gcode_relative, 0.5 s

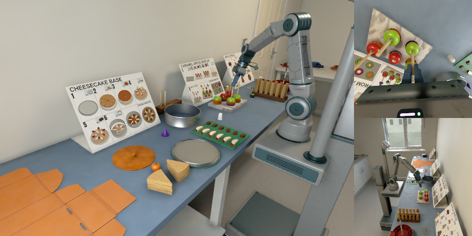R 500 -131 162, 21 18 -96, -64 77 0, 7. Base. Camera -162 1148 544, 61 -68 -42, -73 -68 3

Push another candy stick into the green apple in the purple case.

G91 G1 X0.4 Y0.0 Z-18.2 A-0.3 B0.1 C0.0 S0.0
